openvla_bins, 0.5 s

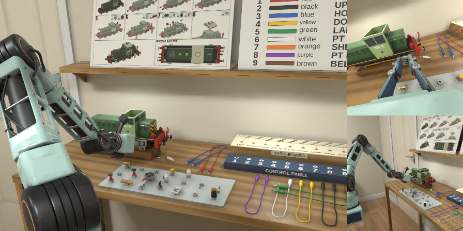R -127 101 1290, 36 8 93, 93 7 -37, 21. Base. Camera 1376, -5 -95 -31

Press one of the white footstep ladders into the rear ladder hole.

133 126 140 131 127 130 0 128 128 128
